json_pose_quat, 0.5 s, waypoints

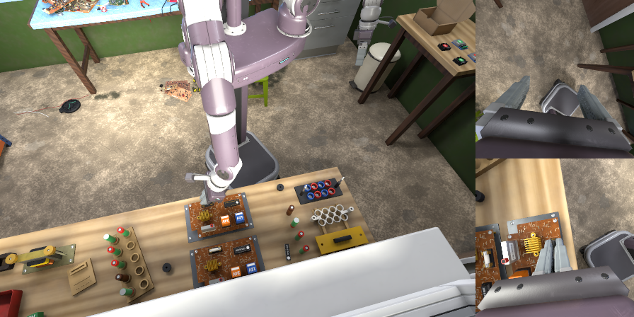R 342 -402 62, -16 -39 -91, -93 36 0, 8. L 203 505 172, 30 -4 -95, 47 -86 18, 94. Base. Camera 664 -473 852, -43 28 -86, 56 83 -1
{"right": {"position": [0.342, -0.402, 0.062], "rotation": [0.179, 0.552, -0.806, 0.120], "gripper": 0.008}, "left": {"position": [0.203, 0.505, 0.172], "rotation": [0.059, 0.955, 0.254, 0.139], "gripper": 0.094}, "base": [0.000, 0.000, 0.000]}

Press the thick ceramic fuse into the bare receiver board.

{"right": {"position": [0.344, -0.403, 0.054], "rotation": [0.178, 0.552, -0.806, 0.120], "gripper": 0.000}, "left": {"position": [0.203, 0.504, 0.173]}, "base": [0.000, 0.001, 0.000]}
